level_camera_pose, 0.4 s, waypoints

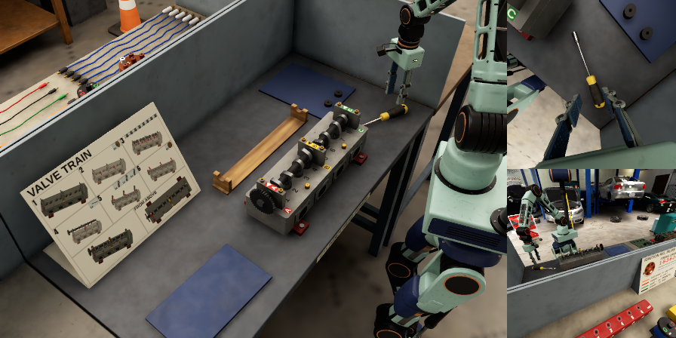R 467 1030 1346, -1 100 -2, -39 1 92, 48. Base. Camera 1140, 0 72 70, 100 0 0
R617758587499600498461501592048 B500500500

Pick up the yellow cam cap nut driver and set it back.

R622768591499600499453501588048
